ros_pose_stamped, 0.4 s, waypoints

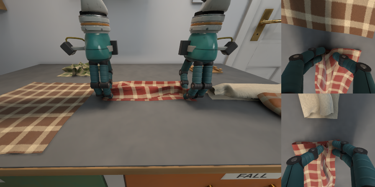R 446 -138 194, -1 0 -100, -100 -6 1, 19, tips 0 -19 143, 12 17 145, -12 17 145. L 452 98 194, -1 0 -100, 100 6 -1, 21, tips 0 19 141, 12 -15 143, -12 -22 144. Base. Head 0 30. Camera 189 0 336, 87 0 -50, 0 -100 0
right_pose: {position: {x: 0.4463, y: -0.1379, z: 0.1942}, orientation: {x: 0.728, y: -0.685, z: -0.004, w: 0.002}}
right_gripper: {position: 0.0191}
right_thumb: {thumb_x: 0.0000, thumb_y: -0.0192, thumb_z: 0.1429}
right_index: {index_x: 0.0115, index_y: 0.0172, index_z: 0.1448}
right_middle: {middle_x: -0.0115, middle_y: 0.0168, middle_z: 0.1450}
left_pose: {position: {x: 0.4520, y: 0.0982, z: 0.1940}, orientation: {x: -0.685, y: -0.728, z: 0.003, w: 0.003}}
left_gripper: {position: 0.0205}
left_thumb: {thumb_x: 0.0000, thumb_y: 0.0193, thumb_z: 0.1414}
left_index: {index_x: 0.0115, index_y: -0.0149, index_z: 0.1433}
left_middle: {middle_x: -0.0115, middle_y: -0.0218, middle_z: 0.1440}
base: {forward: 0.0000, left: 0.0000, turn_left: 0.000}
head: {pan: 0.000, tilt: 0.524}

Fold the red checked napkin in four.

right_pose: {position: {x: 0.4462, y: -0.1377, z: 0.1943}, orientation: {x: 0.728, y: -0.685, z: -0.005, w: 0.002}}
right_gripper: {position: 0.0316}
right_thumb: {thumb_x: 0.0000, thumb_y: -0.0250, thumb_z: 0.1456}
right_index: {index_x: 0.0115, index_y: 0.0242, index_z: 0.1465}
right_middle: {middle_x: -0.0115, middle_y: 0.0237, middle_z: 0.1467}
left_pose: {position: {x: 0.4522, y: 0.0978, z: 0.1943}, orientation: {x: -0.685, y: -0.728, z: 0.003, w: 0.003}}
left_gripper: {position: 0.0164}
left_thumb: {thumb_x: 0.0000, thumb_y: 0.0194, thumb_z: 0.1439}
left_index: {index_x: 0.0115, index_y: -0.0114, index_z: 0.1449}
left_middle: {middle_x: -0.0115, middle_y: -0.0179, middle_z: 0.1456}
base: {forward: 0.0000, left: -0.0002, turn_left: 0.000}
